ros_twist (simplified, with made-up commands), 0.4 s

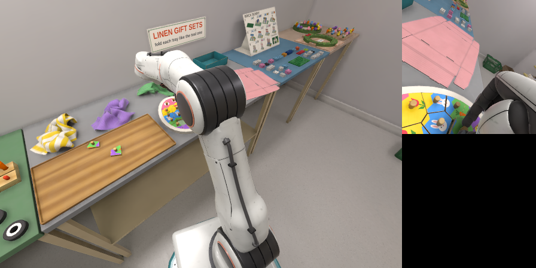R 660 -20 59, 1 -6 -100, 3 -100 6, 0, tips 22 51 176, 23 79 178, 9 64 89, -15 61 80, -31 60 72. Base. Camera 17 132 583, 64 -21 -74, -31 -95 0

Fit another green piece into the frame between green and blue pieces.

twist: {linear: {x: 0.000, y: 0.001, z: -0.008}, angular: {x: 0.00, y: 0.00, z: -0.01}}
gripper: {position: 0.000}
thumb: {thumb_x: 0.000, thumb_y: 0.000, thumb_z: 0.000}
index: {index_x: 0.000, index_y: 0.000, index_z: 0.000}
middle: {middle_x: 0.000, middle_y: 0.000, middle_z: 0.000}
ring: {ring_x: 0.000, ring_y: 0.000, ring_z: 0.000}
little: {little_x: 0.000, little_y: 0.000, little_z: 0.000}
cmd_vel: {linear: {x: 0.000, y: 0.000}, angular: {z: 0.000}}
